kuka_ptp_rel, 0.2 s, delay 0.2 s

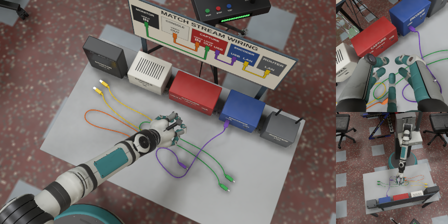R joints 18 29 106 111 -3 51, 715 -226 138, 64 -26 -72, -76 -6 -65, 33, tips 0 -25 146, 24 -8 147, 15 20 146, -14 20 147, -23 -8 147. Torso joints 664. Base. Camera 394 -352 1403, 27 13 -95, 43 -90 0

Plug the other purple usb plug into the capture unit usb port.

PTP_REL {A1 -2.21, A2 2.42, A3 -3.62, A4 6.19, A5 -13.29, A6 -2.16}
GRIP(33.9)
